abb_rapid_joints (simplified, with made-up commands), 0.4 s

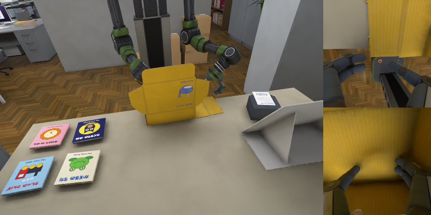R joints -16 8 82 39 -81 101, 489 -30 19, 0 -1 -100, 4 -100 1, 79, tips 0 -49 146, 12 48 147, -12 48 147. L joints 26 -3 92 47 -107 66, 423 272 23, 10 -16 -98, -7 -99 15, 46, tips 0 32 129, 12 -31 130, -12 -31 130. Torso joints 685. Base. Camera 1246 -61 595, -80 4 -61, 11 99 -8
T_ROB_R: MoveAbsJ [-16.5,7.5,82.4,38.7,-80.8,101.0], v10, fine, tool0;
T_ROB_R: g_MoveTo 79.5;
T_ROB_R: Set_thumb [0.0,-48.9,145.6];
T_ROB_R: Set_index [11.5,47.7,146.6];
T_ROB_R: Set_middle [-11.5,47.6,146.6];
T_ROB_L: MoveAbsJ [25.6,-2.9,92.5,46.6,-106.9,65.7], v10, fine, tool0;
T_ROB_L: g_MoveTo 45.7;
T_ROB_L: Set_thumb [0.0,32.0,129.3];
T_ROB_L: Set_index [11.5,-30.8,130.4];
T_ROB_L: Set_middle [-11.5,-30.8,130.3];
Set_torso [685.4];
Set_base [0.0,0.0,0.0];

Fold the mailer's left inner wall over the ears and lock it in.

T_ROB_R: MoveAbsJ [-17.0,7.7,80.7,37.5,-79.4,100.9], v20, fine, tool0;
T_ROB_R: g_MoveTo 86.5;
T_ROB_R: Set_thumb [0.0,-54.9,145.7];
T_ROB_R: Set_index [11.5,47.5,146.5];
T_ROB_R: Set_middle [-11.5,49.9,146.5];
T_ROB_L: MoveAbsJ [25.3,-2.1,84.3,43.6,-106.7,49.4], v100, fine, tool0;
T_ROB_L: g_MoveTo 46.1;
T_ROB_L: Set_thumb [0.0,32.2,128.9];
T_ROB_L: Set_index [11.5,-31.1,130.5];
T_ROB_L: Set_middle [-11.5,-31.0,130.3];
Set_torso [684.5];
Set_base [0.0,-0.1,0.0];
